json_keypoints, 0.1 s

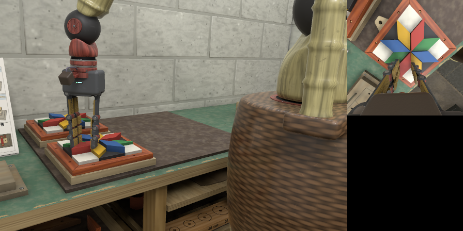R 505 289 940, 0 1 -100, -83 -56 0, 34. Base. Camera -138 673 1186, 65 -73 -23, -74 -67 5
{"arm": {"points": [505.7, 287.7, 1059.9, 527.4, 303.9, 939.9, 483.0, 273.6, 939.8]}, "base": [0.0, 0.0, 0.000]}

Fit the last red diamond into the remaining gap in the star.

{"arm": {"points": [505.6, 287.3, 1059.5, 533.3, 307.7, 939.5, 476.4, 268.9, 939.5]}, "base": [0.1, 0.0, 0.000]}
